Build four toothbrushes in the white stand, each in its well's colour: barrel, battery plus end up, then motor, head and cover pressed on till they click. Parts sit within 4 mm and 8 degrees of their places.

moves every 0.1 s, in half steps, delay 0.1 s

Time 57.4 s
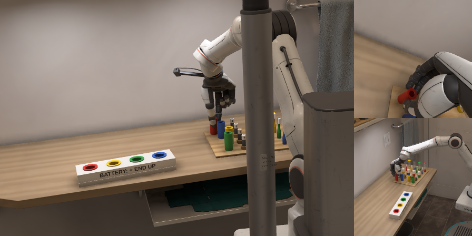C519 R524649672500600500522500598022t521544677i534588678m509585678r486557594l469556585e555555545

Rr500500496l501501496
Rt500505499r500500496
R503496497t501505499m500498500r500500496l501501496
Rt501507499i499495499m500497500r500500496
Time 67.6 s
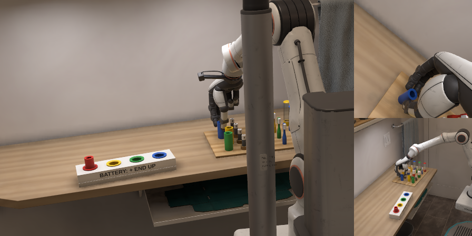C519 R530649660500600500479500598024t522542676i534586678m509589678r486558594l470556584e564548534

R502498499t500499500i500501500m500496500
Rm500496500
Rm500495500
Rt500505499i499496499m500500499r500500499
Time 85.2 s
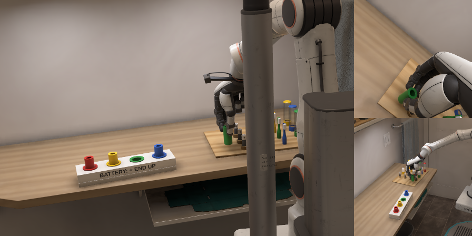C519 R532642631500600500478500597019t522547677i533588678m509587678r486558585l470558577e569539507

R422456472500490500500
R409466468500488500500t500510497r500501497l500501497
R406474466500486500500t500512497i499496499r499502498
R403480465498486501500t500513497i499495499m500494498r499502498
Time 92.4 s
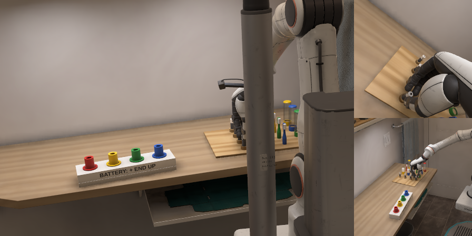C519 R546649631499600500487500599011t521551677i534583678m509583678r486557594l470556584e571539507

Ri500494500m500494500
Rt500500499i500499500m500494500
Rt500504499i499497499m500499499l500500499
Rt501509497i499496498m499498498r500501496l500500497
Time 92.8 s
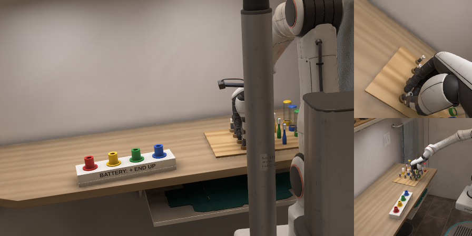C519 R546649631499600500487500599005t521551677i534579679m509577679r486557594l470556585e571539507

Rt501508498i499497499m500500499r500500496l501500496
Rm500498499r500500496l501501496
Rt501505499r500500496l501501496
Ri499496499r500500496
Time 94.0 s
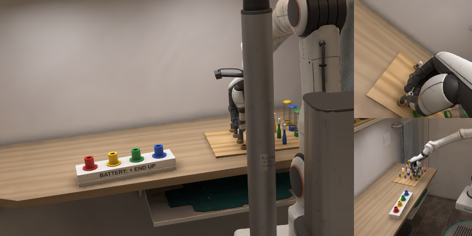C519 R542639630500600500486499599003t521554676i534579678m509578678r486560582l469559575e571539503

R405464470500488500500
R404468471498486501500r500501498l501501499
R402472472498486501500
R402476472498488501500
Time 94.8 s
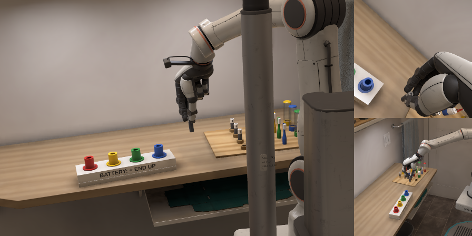C519 R498625617501600500467500594003t521554676i534579679m509579677r486561580l469560572e567539503

R399484471499486503500
R399484471499486503500
R399488471499486503500
R397488470501486502500
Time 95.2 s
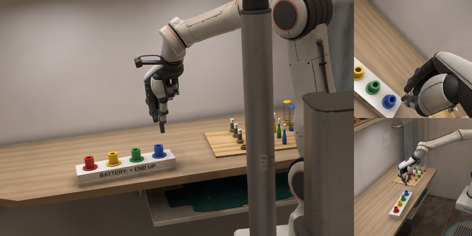C519 R478623612501600500459500591003t521554676i534579679m509579677r486561580l469560572e563540506

R401490470501488502500
R401490470499488503500
R399494471499486503500
R399498471499486503500
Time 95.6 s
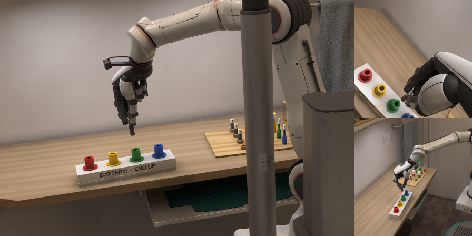C519 R455621605501600500450500587003t521554676i534579679m509579677r486561580l469560572e554542512

R401506470501488502500
R404514473501488502500
R422528478499490503500
R447536484499492503500
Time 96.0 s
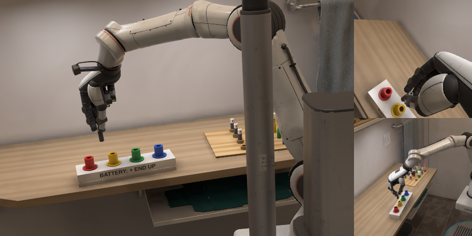C519 R431623598502600500441501581003t521554676i534579679m509579677r486561580l469560572e538548517

R472538491
R492532497
R503520501
hold
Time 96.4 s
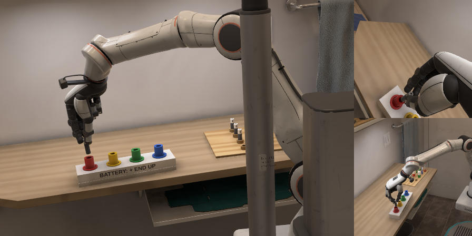C519 R425631596501600500439501579003t521554676i534579679m509579677r486561580l469560572e535550519

R504498500501500502500
hold
R502498499
R502498499
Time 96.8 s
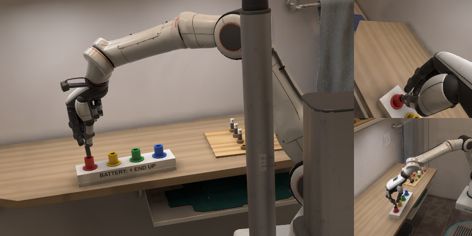C519 R425631596500600500439500579003t521554676i534579679m509579677r486561580l469560572e536550519

R504502500499500507500
R507504501499500512500
R507506501498500510500
R504508498
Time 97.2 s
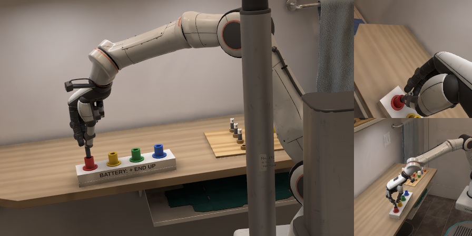C519 R425632597495600499439498579003t521554676i534579679m509579677r486561580l469560572e537549518

R501512497500500500500
R501516497
R504524498
R504530498
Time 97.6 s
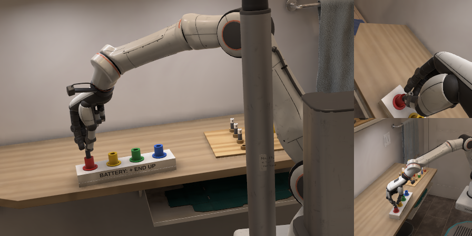C519 R425636597495600499439498579003t521554676i534579679m509579677r486561580l469560572e537549518

R502528499
R501518497
hold
R504500498
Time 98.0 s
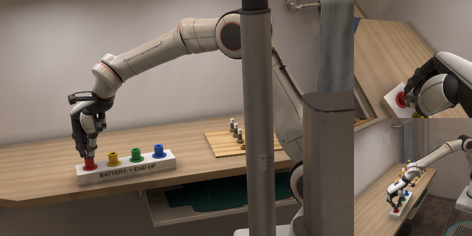C519 R425641596495600499439498579003t521554676i534579679m509579677r486561580l469560572e536550519

hold
R502498499
Rt501505499i499496499m500499500
Rt500502500i500499500
R502496499t500499500i500501500m500501500
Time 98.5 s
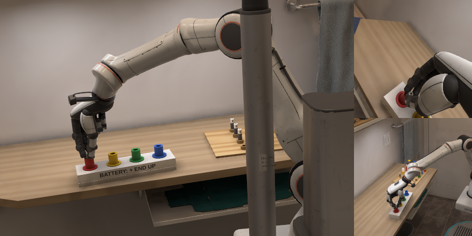C519 R425641596495600499439498579004t521553677i534579679m509579678r486561580l469560572e536550519

Ri500501500m500501500
Rt500498500i500502500m500502500
Rt500498500i500503500m500503500
R504494498i500502500m500502500
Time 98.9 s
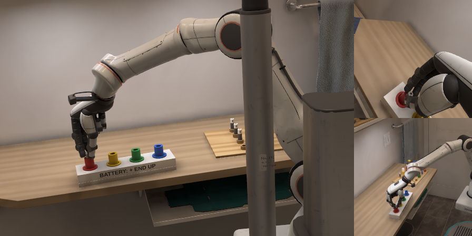C519 R425641597495600499439498579007t521552677i534580679m509580678r486561580l469560572e536550519

R504478498t500495500i500507500m500506500r500498503l500498503
R507462501i499505499r500496505l501497504
R524454509500502500500r500497509l501497508
R545456517500506500500r500500506
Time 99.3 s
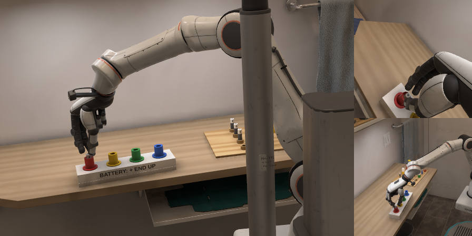C519 R426637597495600499439497579017t521547677i534586679m509586678r486559583l469557575e538549518

R569460526500510500500r500500504l500499505
R587470533499512498500r500500503
R596480538499512498500r500500503l500500503
R599486539499512498500r500500503
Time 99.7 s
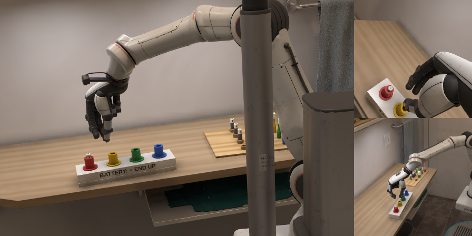C519 R439629602495600499445498583019t521546677i533587678m509587678r486558590l469555582e546545516

R599490539498512496500l501500502
R598494537498512496500r500499502
R600496538500512496500
R599496539501512497500
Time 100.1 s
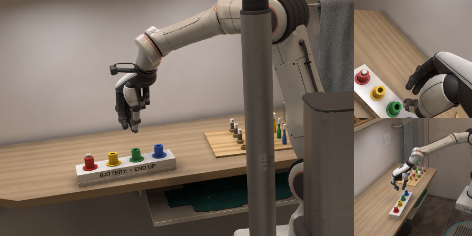C519 R461627611495600499452499588019t521546677i533587678m509587678r486558593l470555585e555542513

R599498539501512497500
R599500539500512496500
R600502538500512496500
R599502539501512497500
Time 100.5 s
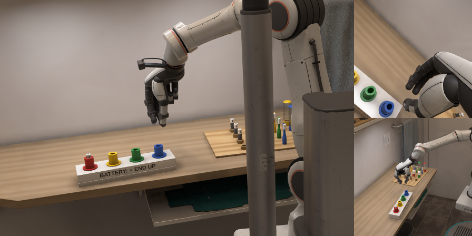C519 R482627620496600499460499592019t521546677i533587678m509587678r486557594l470555585e562540510

R599502539501514497500
R599502539501514497500
R600506538498512496500
R599506539500512496500
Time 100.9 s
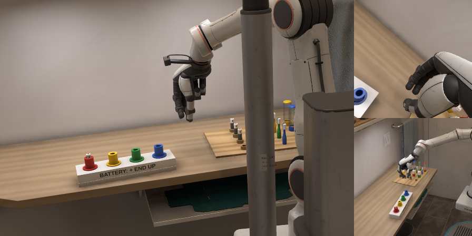C519 R506628630497600499471500596019t521546677i533587678m509587678r486557594l470555585e566540509

R599508539501514497500
R598512537501512497500
R596518538501512497500
R591524536501512497500
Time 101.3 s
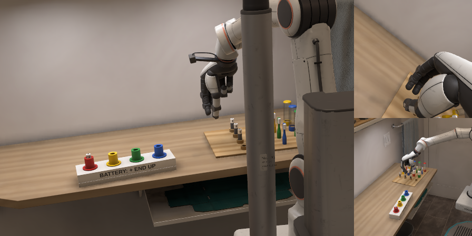C519 R528631639498600499480501598019t521546677i533587678m509587678r486557594l470555585e568540512

R579534530501510497500
R563542524503508497500
R536542512
R514534502501502497500
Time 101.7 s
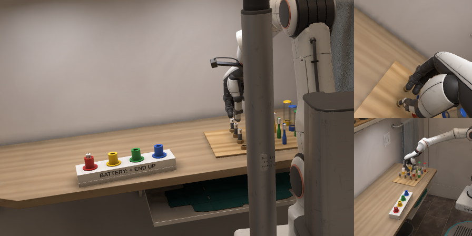C519 R543639645499600499486500599019t521546677i533587678m509587678r486557594l470555585e569541517

R504520498
hold
hold
hold
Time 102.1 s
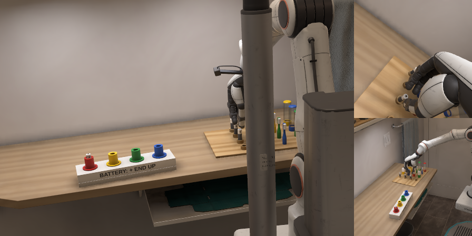C519 R544643645500600499487501599019t521546677i533587678m509587678r486557594l470555585e569541518

hold
R500512500
R500526500t500503500i500498500m500497500
R499532498t500504500i500496500m500496500
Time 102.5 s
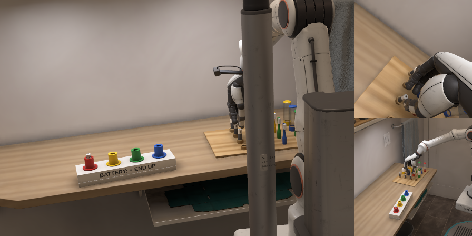C519 R544643646500600500487500599019t521546677i533587678m509587678r486557594l470555585e569541518

R501526497t500501500i501500500m499500500
R501514497t501505498i500498499m500498499r500500499l500500499
R502502499t500501500i500498500m500498500r499500500l501500500
Rt500502500i500499500m500498500l500500499
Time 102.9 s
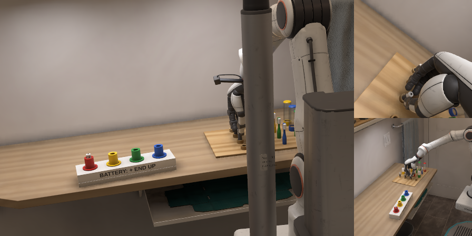C519 R544649646500600500487501599012t521551676i534584677m509584677r486557593l470555584e569542521

Rt500499501r500500501l500500501
Rt500504500i500496500m500495500
Ri500496500
Rt500504500i500496500m500495500
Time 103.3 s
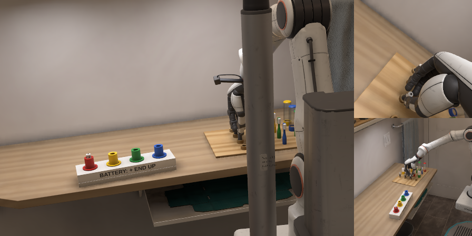C519 R544649646500600500487500599009t521552677i534583678m509582678r486557594l470555585e569542521

Rt500501500i499500500m500500499l501500499
Rt500505498i499499499m500499499r500500498l501500498
Rt501508497i499497499m500498498r500500496l501500496
Rm500497499r500500496
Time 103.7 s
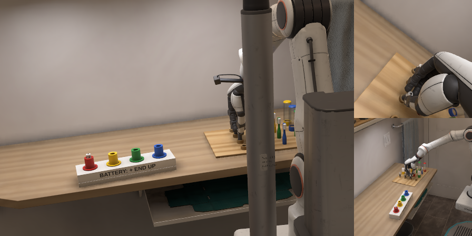C519 R544649646500600500487500599006t521553677i533581678m509579678r486557594l470555584e569542520

Rm500496499r500500496l501501496
Rt500505499r500500496l501501496
Rr500500496
R501496497r500501496l500501497
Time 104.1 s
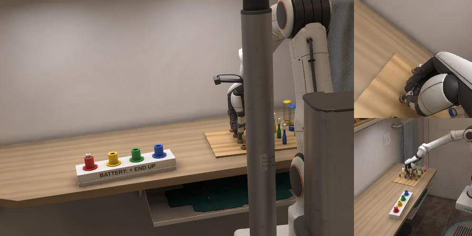C519 R544649646500600500487500599004t522554676i533581678m509579678r486557588l470556579e569542520

R501480497t500506498m499498499r500501496l500501497
R499462498
R489448494r499501496l500501497
R472446486500496500500
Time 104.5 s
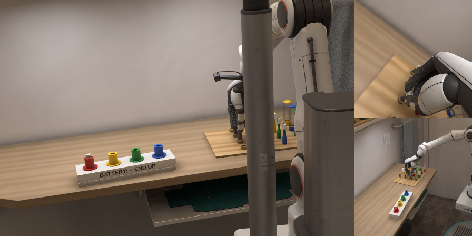C519 R544645646500600500487500599004t522554676i533581678m508578678r487558583l470557575e569542519

R447446475500492500500
R425452466500490500500i500496499m500497499r500502499l500501499
R412458460500490500500
R409466458498490501500
